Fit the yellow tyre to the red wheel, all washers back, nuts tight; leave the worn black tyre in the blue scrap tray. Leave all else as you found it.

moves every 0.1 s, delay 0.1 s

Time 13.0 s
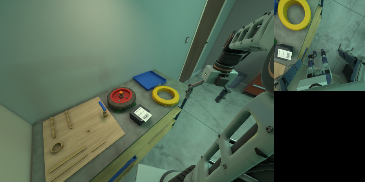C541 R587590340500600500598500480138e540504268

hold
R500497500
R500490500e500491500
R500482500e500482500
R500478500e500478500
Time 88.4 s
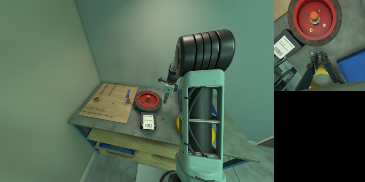C541 R560635377500600501556500583012e535519306

R513544488500552500500
R507550494500550500500
R502551498500546500500
R501548500500541500500
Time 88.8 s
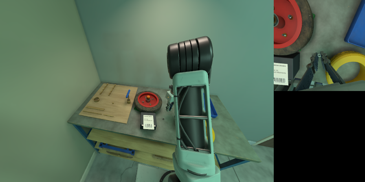C541 R566653371499600500598500520012e532525314

R500535500500527500500
R500520500501513500500
R500508499501505500500
R500503500500501500510
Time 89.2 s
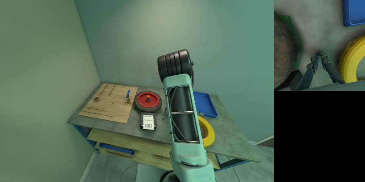C541 R567668370500600500598500478012e530534322

R500501501500500500509
hold
hold
hold
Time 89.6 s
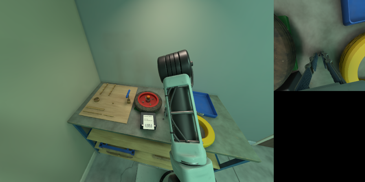C541 R567669371500600501597500476020e530535323

hold
R499488500500509500500
R499474500500521500500e484491489
R500464500500535500500
R500461500500547500500
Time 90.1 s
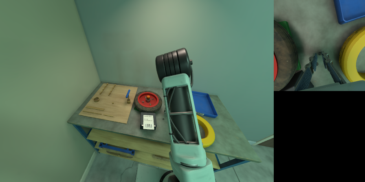C541 R566663370500600500593500462021e527532320

R498463502500552500500
R496467504500552500500
R493472509500551501500e477504496
R489478514500551501500
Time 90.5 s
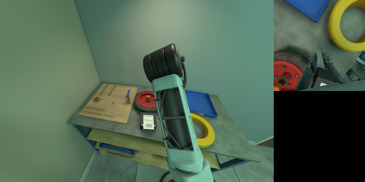C541 R566647371500600501543500410021e518529315

R485485519500551500500
R481491523500552500500
R478496526500552500500
R476499529500552500500e478529514
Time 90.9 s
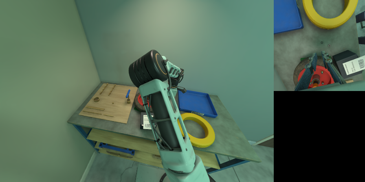C541 R560640379500600501468501405021e508535317

R475500531500552501500e481531514
R475501531501552501500
R475501531501553500500
R475501530501553500500
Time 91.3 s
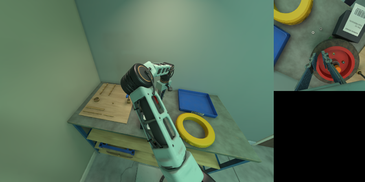C541 R549640392500600500410500455021e500548323

R477503528501551501500
R481505523501546501500e496524510
R490504513501529500500
R496503504501512500500
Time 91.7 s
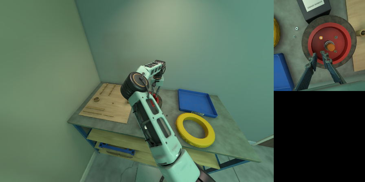C541 R539641404500600500404500527021e498559327

hold
hold
R500500500500500500500
hold
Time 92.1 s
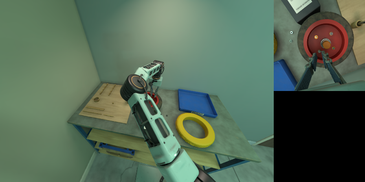C541 R538642405500600500407500537021e497560328

hold
R500514500500502500497
R500526501500504500500
R500526501
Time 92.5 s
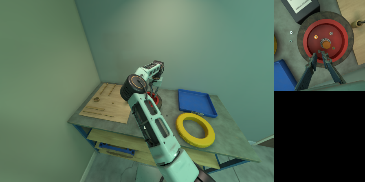C541 R538643405500600500408500539020e497561328

R500517500
R500509499
R500504500
hold
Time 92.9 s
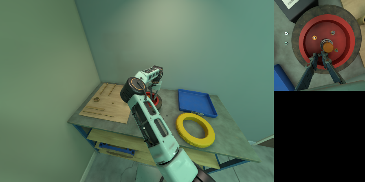C541 R538652405500600500409500541018e497565329

hold
R500499500500500500482
hold
hold
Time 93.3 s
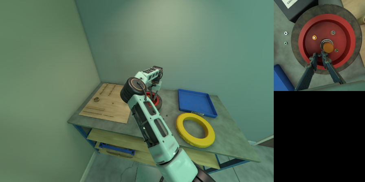C541 R538652405500600500409500541016e497565329

hold
hold
hold
hold
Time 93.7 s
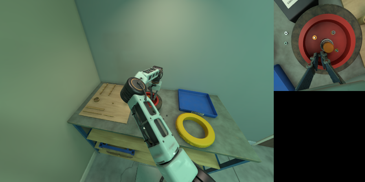C541 R538652405500600500409500541012e497565329

hold
R499500500500478500500
R500500500500455500500e504493500
R500500500500445500500
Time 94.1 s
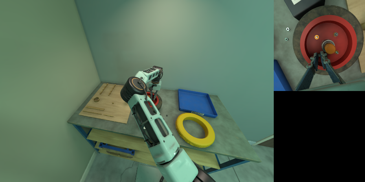C541 R538652405500600500402500520012e497564329

R500500500500445500500
R499500500499444500500e507492500
R499500500499444500500
R499500500500445500500
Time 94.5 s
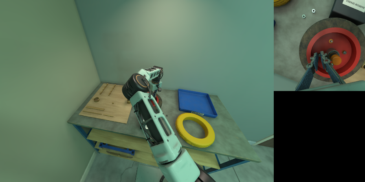C541 R538652405500600500419500441012e500560329

R499500500500445500500
R499500500499445500500e508492500
R499500500499445500500
R499500500500445499500
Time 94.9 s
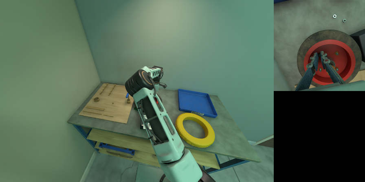C541 R539652405500600500488500401012e504555329

R499500500500445500500
R500500500499445500500e511492500
R500500500499445500500
R500500500499446500500
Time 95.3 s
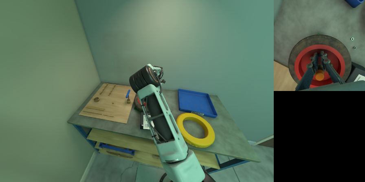C541 R539652405500600501564501424012e508551328

R500500499499446499500
R500500499499445499500e511493499
R500500499499445500500
R500500499499445500500
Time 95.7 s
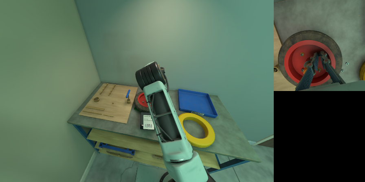C541 R539652405500600501600500495012e514547328

R500500499499445499500e512494500
R500500499500446499500
R501500499500445499500
R501500499499445500500e513496500
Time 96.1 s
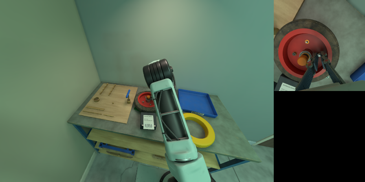C541 R539652405500600501572500570012e520544328

R501500499499446500500
R501500499500445499500
R501500499500445499500
R501500500500445499500
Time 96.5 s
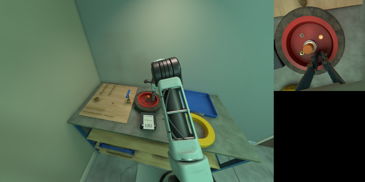C541 R538652405500600501498499600012e526541327

R501500500499445499500e513498500
R501500500499446499500
R501500500500446500500
R501500500500445500500
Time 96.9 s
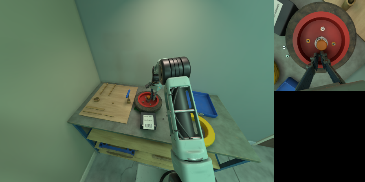C541 R539652405500600500426500567012e533540327

R501501500500448499500e523500500
R501500500500468500500
R501500500500489500500
hold
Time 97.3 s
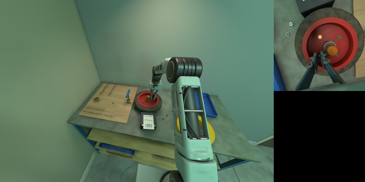C541 R539651405500600501401500513012e541540327

hold
hold
R501501500500501500510
R500501500500506500507e506501501
R500501500500525500500
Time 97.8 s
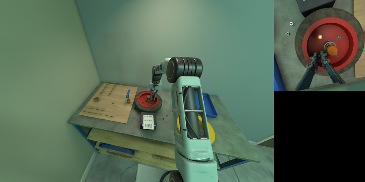C541 R539651405500600501401500513012e541540327

R499500500500545500500
R499500500500554500500
R500500500500556501500
R500500500500556501500
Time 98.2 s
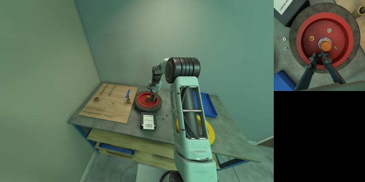C541 R539652405500600500423500564019e539540327

R500500500500555500500
R499500500500556500500
R500500501500556500500
R500500500500555500500e482503500
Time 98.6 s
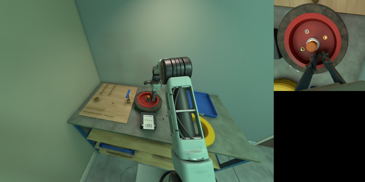C541 R539652405500600500496500600019e533540327

R500500500500556500500
R499500500500555500500
R500500500500556500500
R500500500501556500500
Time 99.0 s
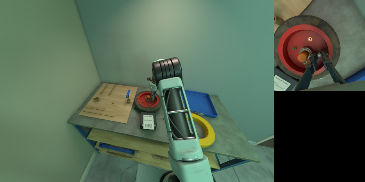C541 R539652405500600500571500570019e526542328

R500500500501556500500e483505500
R500501500500556501500
R500501500500556501500
R500500500500555500500
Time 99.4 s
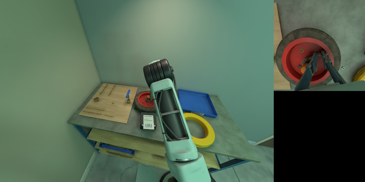C541 R539652405500600500600500493019e520544328

R500500500500556500500e483509500
R500500501500555500500
R500500500500555500500
R500500500501556500500
